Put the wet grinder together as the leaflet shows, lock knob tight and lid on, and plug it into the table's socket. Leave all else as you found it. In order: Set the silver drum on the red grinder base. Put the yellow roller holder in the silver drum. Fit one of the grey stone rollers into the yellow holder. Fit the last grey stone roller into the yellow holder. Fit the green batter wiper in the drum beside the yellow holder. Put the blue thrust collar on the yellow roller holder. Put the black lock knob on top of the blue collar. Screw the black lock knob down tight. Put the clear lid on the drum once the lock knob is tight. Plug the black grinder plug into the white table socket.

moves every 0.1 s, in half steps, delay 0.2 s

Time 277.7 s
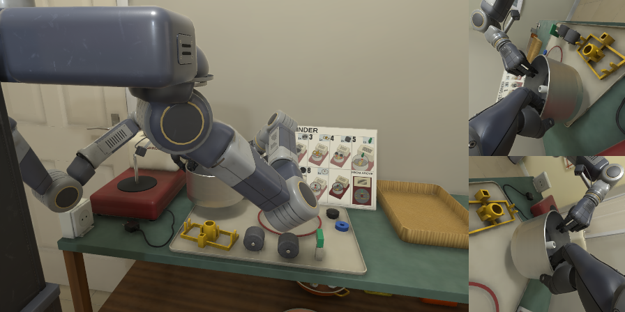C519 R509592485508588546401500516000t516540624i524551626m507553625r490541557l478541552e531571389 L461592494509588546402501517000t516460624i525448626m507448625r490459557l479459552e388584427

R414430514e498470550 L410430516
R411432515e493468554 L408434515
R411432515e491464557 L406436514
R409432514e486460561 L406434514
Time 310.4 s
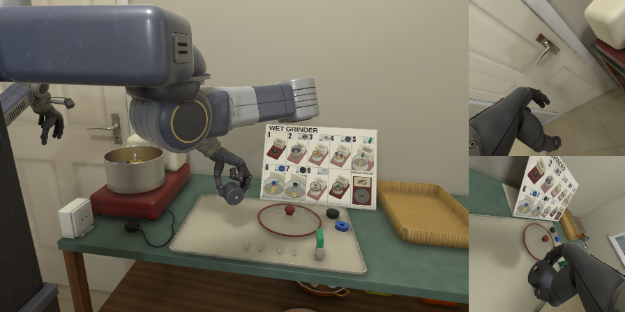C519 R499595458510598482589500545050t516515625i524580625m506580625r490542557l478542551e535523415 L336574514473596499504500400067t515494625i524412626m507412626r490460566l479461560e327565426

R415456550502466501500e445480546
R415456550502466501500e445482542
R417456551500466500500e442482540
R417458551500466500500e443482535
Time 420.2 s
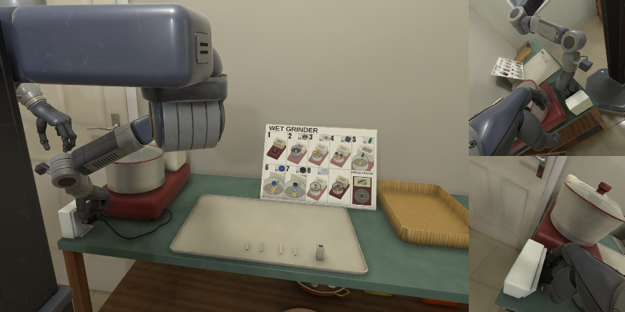C519 R392619455480598505526500597029t511525623i524568625m505570626r490542556l478542551e465536437 L363571477501600500401501516053t515487624i524419626m506419625r490459566l479461560e313534414

R501500496t503533488i497483494m500482493
Rt501512497i499494498m500494498
Rt500499500i500501500m500501500
Rt500498500i500502500m500502500
Rt500497500i500503500m500503500
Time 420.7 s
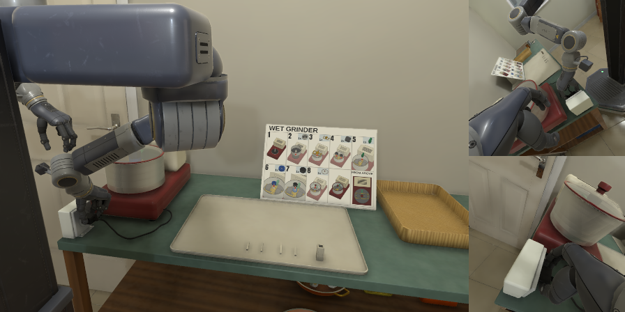C519 R392619455480598505526500597031t511524624i524569625m505571626r490542556l478542551e465536437 L364571477500600500401500517053t515487624i524419626m506419625r490459566l479461560e313534414

Rt500496500i500503500m500503500
Rt502491500i500509500m500509499r500500503l500499504
R503498500t503493500r500499504l500499503
Ri499504500m501503500r500500505l501498506
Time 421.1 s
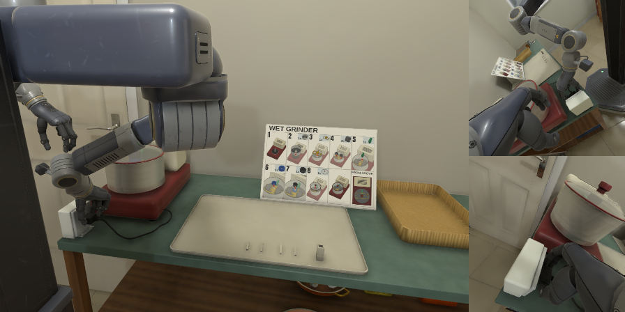C519 R392619455480598505525500597039t511520624i525573626m505575626r490542556l478541551e465536437 L364571477500600500401500517053t515487624i524419626m506419625r490459566l479461560e313534414

Rt502499501m501498500r500500504l500500503
Rr500500503l500500503
Rr500500502l500500502
R501496498t501501500r500500502
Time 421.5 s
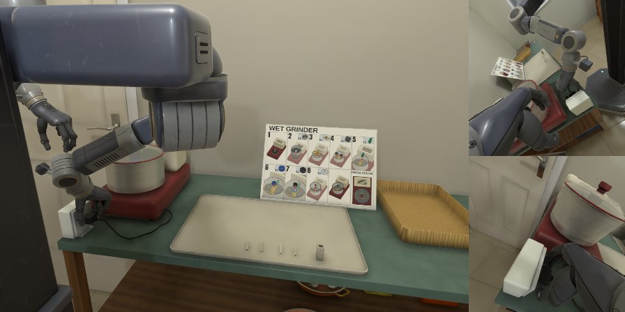C519 R392619455480598505525500597050t514514624i524579626m506579625r490542562l478540556e465536437 L364571477500600500401500517053t515487624i524419626m506419625r490459566l479461560e313534414

R501480498
R504460498r500499501l501500501
R513440492r500499501e516464509
R525428486e531450512
R538422478r500499501l500499501e539452511
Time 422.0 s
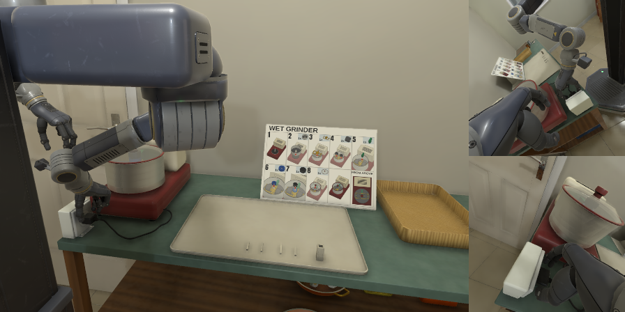C519 R392615455480598505525500597048t515515624i524579626m506578625r490542564l478540558e466534438 L364571477500600500401500517053t515487624i524419626m506419625r490459566l479461560e313534414

R549426473e549452510
R551432473e550454506
R547440475e545462503
R537454480e536472501
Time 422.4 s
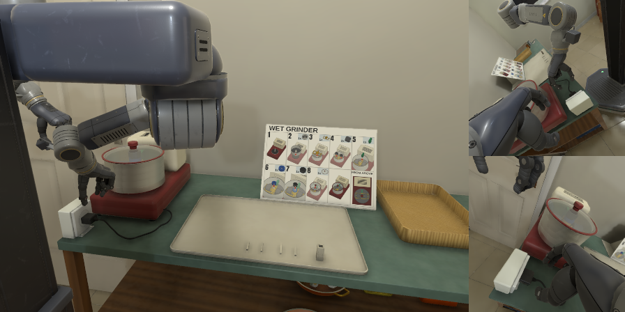C519 R399599451480598505525500597048t515515624i524579626m506578625r490540566l479539560e474523440 L364571477501600500401500517053t515487624i524419626m506419625r490459566l479461560e313534414

R525470486e524482500
R513484492
hold
hold
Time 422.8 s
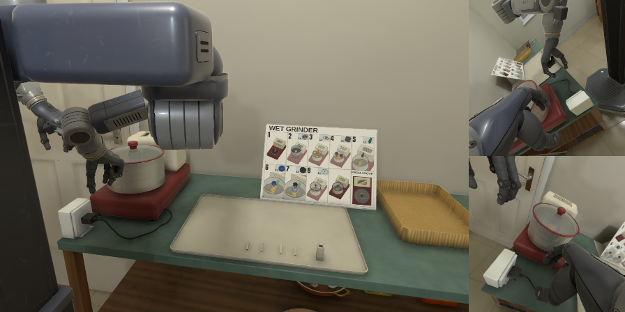C519 R408588447480598505525500597048t515515624i524579626m506578625r490540566l478539560e482517441 L364570477500600500401500517053t515487624i524419626m506419625r490459566l479461560e313534414

hold
hold
hold
hold
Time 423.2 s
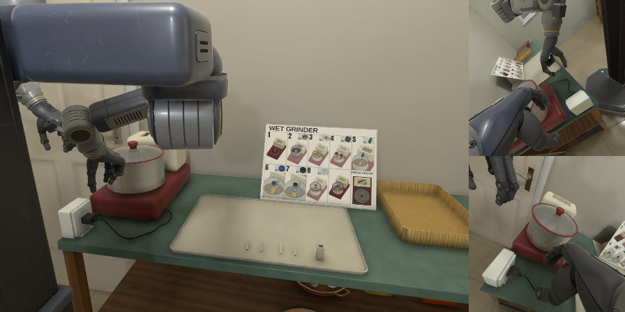C519 R408588447480598505525500597048t515515624i524579626m506578625r490540566l478539560e483516441 L364571477501600500401500517053t515487624i524419626m506419625r490459566l479461560e313534414

hold
hold
hold
hold
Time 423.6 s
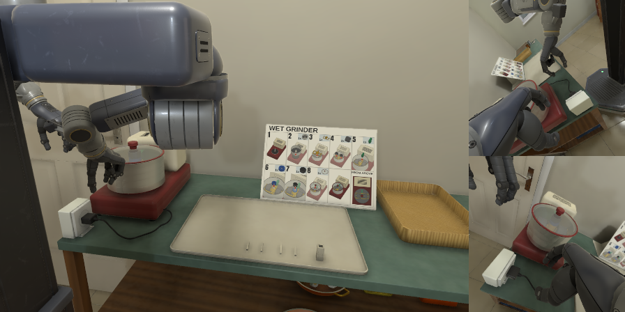C519 R408588447480598505525500597048t515515624i524579626m506578625r490540566l478539560e483516441 L364571477500600500401500517053t515487624i524419626m506419625r490459566l479461560e313534414

done
